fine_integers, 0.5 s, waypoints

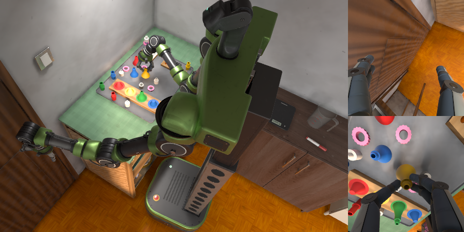R 511 -410 110, 0 -1 -100, -83 -56 1, 16, tips 0 -18 145, 12 16 147, -12 15 146. L 707 354 145, 47 10 -88, -86 -18 -48, 126, tips 0 75 145, 12 -74 147, -12 -74 147. Base. Camera 4 596 1325, 14 -53 -84, -92 -39 9
51096,-40984,10969,27686,-14682,-23,1630,0,-1803,14501,1152,1570,14656,-1151,1503,14648,70664,35415,14488,-21113,17112,-4352,12610,0,7519,14542,1152,-7410,14652,-1152,-7410,14652,0,0,0

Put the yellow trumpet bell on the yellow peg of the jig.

54162,-28247,12458,27745,-14711,-54,106,0,-1403,14401,1152,1171,14556,-1152,1212,14564,70663,35395,14504,-21108,17110,-4368,12610,0,7519,14542,1152,-7410,14652,-1151,-7410,14652,11,-13,-2
